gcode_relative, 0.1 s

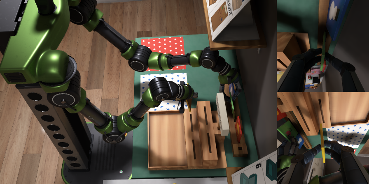R 546 -91 203, 20 42 -89, -98 9 -19, 1, tips 0 -9 145, 12 9 146, -12 9 147. L 753 -45 118, 16 -42 -89, 99 2 17, 1, tips 0 10 145, 12 -9 146, -12 -9 146. Base. Camera 468 -940 1433, -9 58 -81, 100 3 -9

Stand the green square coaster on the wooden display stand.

T1 G91 G1 X-0.4 Y-0.1 Z0.2 A0.0 B0.0 C0.0 S0.0
T2 G91 G1 X-19.4 Y15.4 Z5.8 A0.3 B-1.4 C0.2 S0.0
